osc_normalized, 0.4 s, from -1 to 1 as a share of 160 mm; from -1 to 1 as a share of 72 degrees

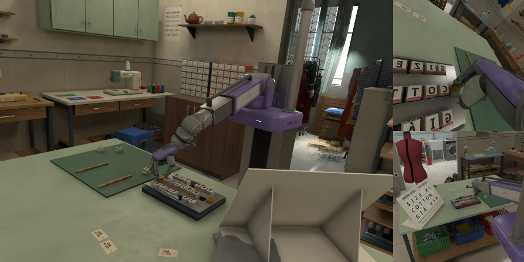R 744 80 47, 0 1 -100, 87 -49 0, 17, tips 14 31 121, 23 63 123, 7 64 122, -8 29 70, -16 30 61. Base. Camera 1354 862 518, -68 -68 -27, -72 69 8

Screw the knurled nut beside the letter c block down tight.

[-0.002, 0.003, -0.005, -0.005, -0.001, -0.068, 0.91, -0.022, -0.148, 0.064, 0.010, 0.078, 0.026, 0.004, 0.064, 0.033, 0.001, 0.005, 0.010, -0.004, 0.004, 0.007, 0.000, 0.000, 0.000]
